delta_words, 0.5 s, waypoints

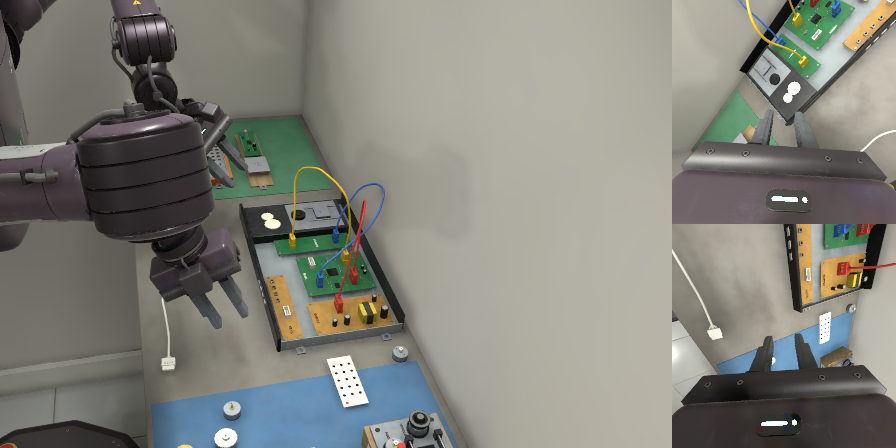R -103 674 691, 43 90 1, 89 -43 17, 30. L -135 650 1023, 59 80 11, -48 46 -75, 30. Base. Camera 774, 4 59 81, 100 -7 0

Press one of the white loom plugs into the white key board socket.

R left 62 down 39 tipnear 30 cw 6 tipleft 10 L left 36 down 8 away 42 tipaway 20 cw 29 tipleft 10 B500500500
